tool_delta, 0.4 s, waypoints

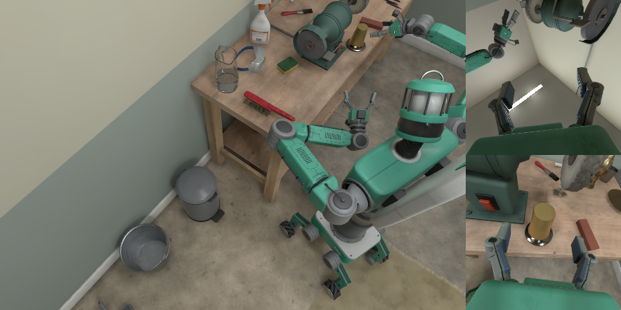R 706 1143 1340, -59 57 58, 70 0 71, 99. L 530 1117 916, 11 -37 92, -99 0 12, 102. Base. Camera 2176, -1 88 48, 100 2 0

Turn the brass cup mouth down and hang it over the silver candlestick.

R501500476500499500500 L500500500500500500500 B500500500
